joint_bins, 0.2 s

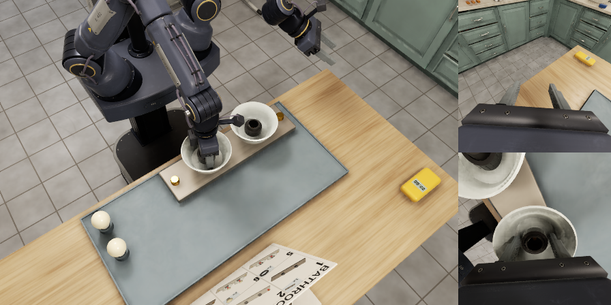R joints -55 54 -53 93 25 56 111, 478 -65 87, 0 0 -100, 92 -38 0, 60. L joints 77 36 88 125 -114 77 -79, 461 409 192, 57 57 -59, 70 -71 0, 60. Torso joints 529. Base. Camera 948 -348 1006, -41 31 -86, 59 80 1

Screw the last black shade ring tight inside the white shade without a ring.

140 117 150 129 106 122 59 140 128 128 128 128 128 128 128 139 128 128 128 128
